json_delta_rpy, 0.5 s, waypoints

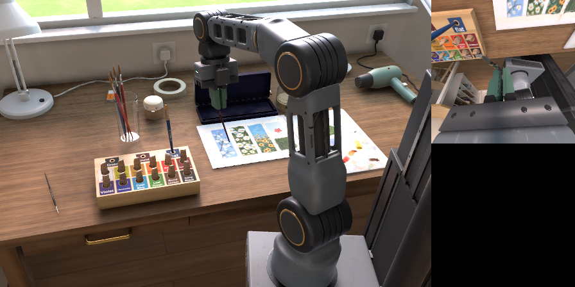R 262 -311 216, -11 23 -97, -92 -40 1, 5. Base. Camera 256 614 794, 1 -79 -61, -100 -3 3

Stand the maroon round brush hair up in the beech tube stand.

{"arm": {"position": {"x": 148.0, "y": 44.9, "z": 21.2}, "rotation": {"roll": -28.7, "pitch": -11.8, "yaw": -3.6}, "grip": 0.00}}
